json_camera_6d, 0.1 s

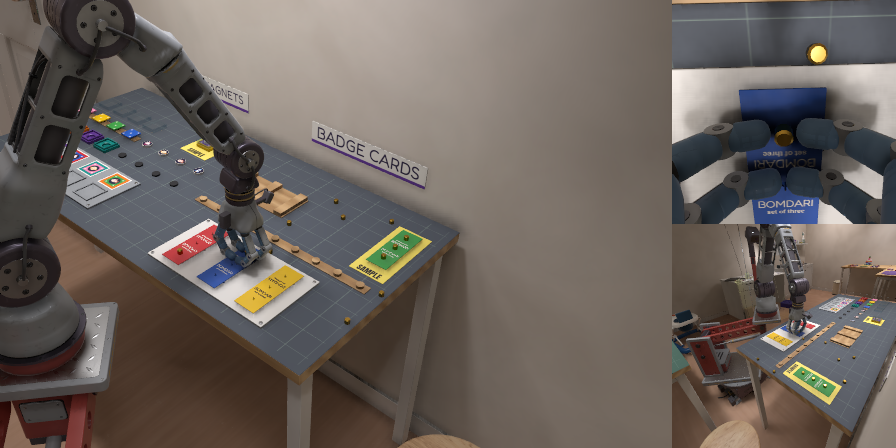R -202 75 1337, -6 84 55, 78 38 -49, 16, tips 18 -16 131, 18 16 130, -18 9 130, -18 -10 130. Base. Camera 1657, 5 -81 -58
{"arm": {"position": [-0.202, 0.075, 1.337], "rotation": [0.619, -0.400, 0.676, 0.784, 0.375, -0.495], "gripper": 0.016, "thumb": [0.018, -0.016, 0.131], "index": [0.018, 0.016, 0.130], "middle": [-0.018, 0.009, 0.130], "ring": [-0.018, -0.010, 0.130]}, "base": [0.000, 0.000, 0.000]}

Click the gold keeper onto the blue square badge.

{"arm": {"position": [-0.202, 0.073, 1.335], "rotation": [0.619, -0.408, 0.671, 0.783, 0.384, -0.489], "gripper": 0.015, "thumb": [0.019, -0.015, 0.131], "index": [0.018, 0.017, 0.130], "middle": [-0.018, 0.014, 0.130], "ring": [-0.018, -0.014, 0.131]}, "base": [0.000, 0.000, 0.000]}
